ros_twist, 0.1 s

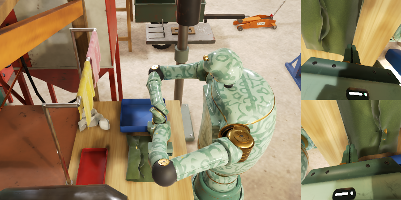R 354 -31 62, -1 0 -100, 100 0 -1, 2. L 351 101 61, -1 0 -100, -100 0 1, 2. Base. Camera 403 972 1235, -1 -75 -66, -100 1 0

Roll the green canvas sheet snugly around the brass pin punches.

right_twist: {linear: {x: 0.057, y: 0.000, z: 0.066}, angular: {x: 0.00, y: 0.00, z: 0.00}}
right_gripper: {position: 0.000}
left_twist: {linear: {x: 0.057, y: 0.000, z: 0.066}, angular: {x: 0.00, y: 0.00, z: 0.00}}
left_gripper: {position: 0.001}
cmd_vel: {linear: {x: 0.000, y: 0.000}, angular: {z: 0.00}}
